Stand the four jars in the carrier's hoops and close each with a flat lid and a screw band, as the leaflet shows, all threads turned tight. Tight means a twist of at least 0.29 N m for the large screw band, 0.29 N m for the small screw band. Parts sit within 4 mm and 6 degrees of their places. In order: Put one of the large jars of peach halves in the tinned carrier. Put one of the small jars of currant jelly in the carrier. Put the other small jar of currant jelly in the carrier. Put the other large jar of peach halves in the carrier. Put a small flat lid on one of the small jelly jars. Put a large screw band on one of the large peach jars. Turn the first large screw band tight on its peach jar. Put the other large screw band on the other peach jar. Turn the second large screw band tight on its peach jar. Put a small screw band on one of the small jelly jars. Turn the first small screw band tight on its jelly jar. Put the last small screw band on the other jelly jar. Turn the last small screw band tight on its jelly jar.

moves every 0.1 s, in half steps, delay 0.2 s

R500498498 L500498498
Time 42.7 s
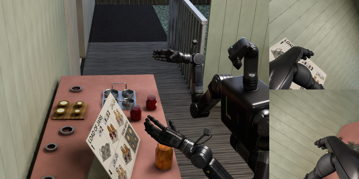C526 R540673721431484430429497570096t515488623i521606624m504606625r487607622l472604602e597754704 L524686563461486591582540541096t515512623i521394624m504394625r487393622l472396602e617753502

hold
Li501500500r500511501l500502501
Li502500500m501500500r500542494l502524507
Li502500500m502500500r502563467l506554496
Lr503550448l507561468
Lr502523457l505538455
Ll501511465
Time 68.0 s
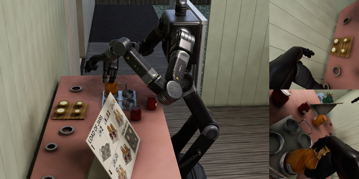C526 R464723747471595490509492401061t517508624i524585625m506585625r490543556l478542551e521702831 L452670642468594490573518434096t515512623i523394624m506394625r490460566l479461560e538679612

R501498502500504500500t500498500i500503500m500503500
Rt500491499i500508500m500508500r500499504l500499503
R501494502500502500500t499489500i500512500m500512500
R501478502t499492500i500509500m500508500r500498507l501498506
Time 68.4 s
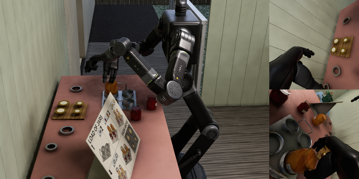C526 R464723747470595490507492401066t516506624i524588625m506587625r490543556l478542551e521702831 L452670642468594490573518434096t515512623i523394624m506394625r490460566l479461560e538679612

R502460499t499497500i500502500m500503500l500499503
R508450485498500500500t500501500i500497500m500499500r500500503l500500503e481498485
R514450469496498499500t500501500r500500502l500500502
R527460445494496499500i500499500r500500502
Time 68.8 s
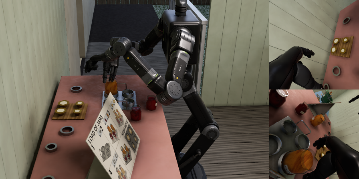C526 R464718747470595491506492401085t515497624i524597626m506597625r490540563l478540556e520701831 L452670642468594490573518434096t515512623i523394624m506394625r490460566l479461560e538679612

R538472423492492500500r500500502
R546484411490488498500r500500502l500500501
R548492409490484498500
R550500408492480498500l501499501
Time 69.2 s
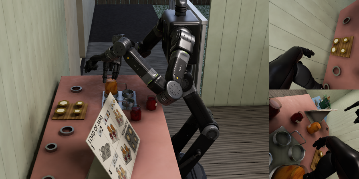C526 R470711734472595485510487401082t515498624i524595626m506596625r490541565l478540558e515702824 L452670642468594490573518434096t515512623i523394624m506394625r490460566l479461560e538679612

R550506410495478497500
R550510410495474497500e492514428
R550514410495472497500e481502437
R552518410497470497500e471490445
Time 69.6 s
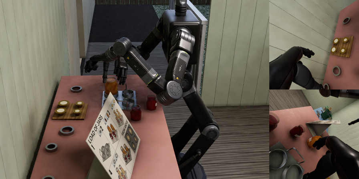C526 R480712714477595477524483404082t515498624i524595626m506596625r490541566l479539559e512705811 L452670642468594490573518434096t515512623i523394624m506394625r490460566l479461560e538679612

R551520414498468500500
R553522413501468502500
R553524414503472505500
R547522421504478507500
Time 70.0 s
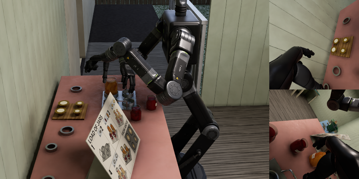C526 R491716695484594471544481412082t515498624i524595626m506596625r490541566l479539559e507705798 L452670642468594490573518434096t515512623i523394624m506394625r490460566l479461560e538679612

R542520432506486508500e489486437
R534514449504492509500e480478458
R523508467502496507500e475476475
R510502486501498504500e485484488
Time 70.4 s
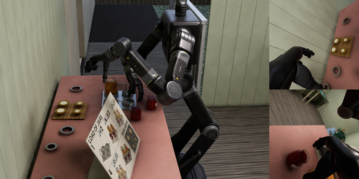C526 R500721679483595473557487419082t515498624i524595626m506596625r490541566l479539559e505703783 L452670642468594490573518434096t515512623i523394624m506394625r490460566l479461560e538679612

R503500497e495494495
Re500498498
hold
hold
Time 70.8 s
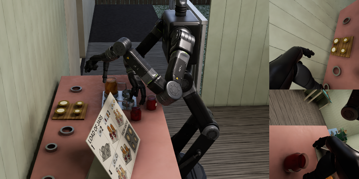C526 R502722675480595474558490419082t515498624i524595626m506596625r490541566l479539559e502699780 L452670642468594490573518434096t515512623i523394624m506394625r490460566l479461560e538679612

R501518502t500506500i500496500m500495500e495496505
R501536502e487492511
R500544502t500505500i500496500m500495500e484488513
R500540502t500504500i500496500m500495500e485488509
R500530502t500504500i500499500m500498500e493494504
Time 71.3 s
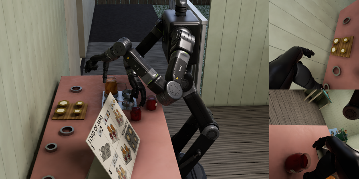C526 R502726675480595474558490419075t515502624i524592626m506592625r490541566l479539559e501699781 L452670642468594490573518434096t515512623i523394624m506394625r490460566l479461560e538679612

R501522502t500514500i500494500m500494499r500500498l500500498e501502502
R501510502t500502500i500499500m500499500r500499500l500500501
Rt500498500i500499500l500500501
Rr500500501l500500501
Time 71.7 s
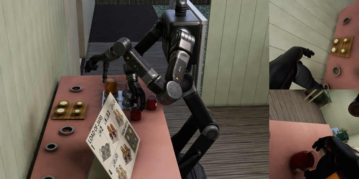C526 R502733675481595474558490419064t515509624i524589626m506587625r490540566l479539559e499697783 L452670642468594490573518434096t515512623i523394624m506394625r490460566l479461560e538679612

hold
hold
Rt500506500i500495500m500494500
Rt500512500i500489500m500489500
Rt500512500i500489500m500488500
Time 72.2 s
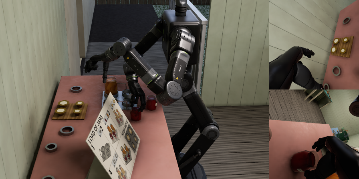C526 R502733675481595474558490419065t515507624i524587626m506587625r490540566l479539560e499698783 L452670642468594490573518434096t515512623i523394624m506394625r490460566l479461560e538679612

Rt500511500i500488500m500488500
Rt500502500i500499500m500499500
Rt501518496i499494498m500494497r500500498l500500498
Rt503534490i498487496m500486494r500500497
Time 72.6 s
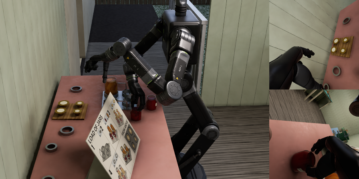C526 R502733675480595474558490419046t515515625i524576626m506576626r490540566l479539560e499698783 L452670642468594490573518434096t515512623i523394624m506394625r490460566l479461560e538679612

Rt504541486i498482495m499481493r500500497l501500497
R502488500t503538487i498481496r500500497
R501476502t504540486i498477495m499477493r500500497l501501497
R502464509r500500497
R503458519500502500500t503540485r500500497l500500498
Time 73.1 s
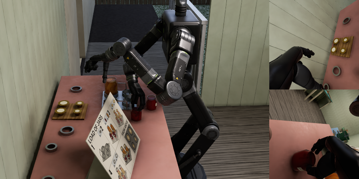C526 R502732675481595474558490419042t516519624i523576625m506576625r490540562l479539556e499697783 L452670642468594490573518434096t515512623i523394624m506394625r490460566l479461560e538679612

R506454543t503542485m500479493r500500497l500500498
R509456570500502500500
R511458594t502541485r500501498l500501498
R510462606
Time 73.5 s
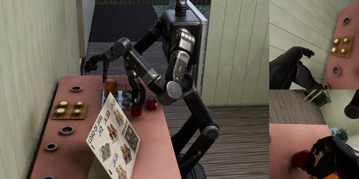C526 R502726679480595474557490419042t516518625i524575625m506575625r490540559l479540554e497696786 L452670642468594490573518434096t515512623i523394624m506394625r490460566l479461560e538679612

R501468610t502540486i498480495m500480493
R488478611m500481493r499501499l500501499
R470494600500506500500
R453512577500514500500t502539486r499501499
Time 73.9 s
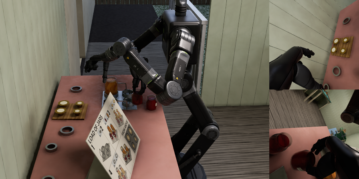C526 R504718699480594474557490418042t516518625i524575625m506575625r491541557l479541552e497694805 L452670642468594490573518434096t515512623i523394624m506394625r490460566l479461560e538679612

R449522553500516498500
R457522530500514498500
R471516515500510500500i498481495r500502499
hold
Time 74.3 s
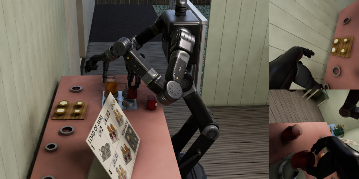C526 R495720716478594475551489414042t515518625i524575625m507575625r490542556l478542551e501692822 L452670642468594490573518434096t515512623i523394624m506394625r490460566l479461560e538679612

hold
hold
R499512504504500501500
R497528503506500501500
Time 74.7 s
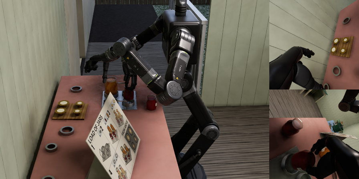C526 R492723717477595476547489412042t515518624i524575625m507575625r490543556l478542551e502692824 L452670642468594490573518434096t515512623i523394624m506394625r490460566l479461560e538679612

R499534504
R501528502
R501526502
R501520502
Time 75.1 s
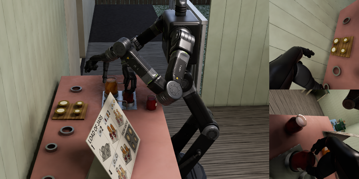C526 R491728718477595479547492412042t515518624i524575625m507575625r490543556l478542551e503693823 L452670642468594490573518434096t515512623i523394624m506394625r490460566l479461560e538679612

R501510502
R501502502
hold
hold
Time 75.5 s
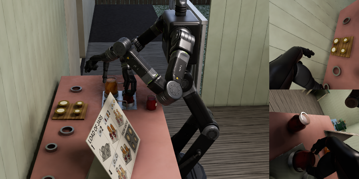C526 R491732718477595479547492412042t515518624i524575625m507575625r490543556l478542551e504694823 L452670642468594490573518434096t515512623i523394624m506394625r490460566l479461560e538679612

R501500502t501521495i499490498m499490497
R501500502500502500500t501500500i500499500m500499500
Rt500499500i500501500m500501500
R501498502500504500500t500499500i500502500m500502500
Rt500499500i500502500m500502500
R500498502500502500500t500499500i500503500m500502500
R500498500500502500500t500492500i500508500m500507500r500498504l500500502
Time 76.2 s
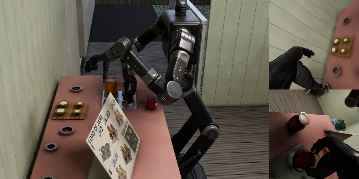C526 R491732718477595479546492411047t515515625i524576625m506577625r490543556l478542551e505695824 L452670642468594490573518434096t515512623i523394624m506394625r490460566l479461560e538679612

R502494500t500490500i500512500m500511500r500499503l500499503
R501478502500502500500t500493500i499508500m500508500r500498507l501497504
R501462502500500500500i499503500r500500504l501498505
R512452501500494500500r500500504l500500503
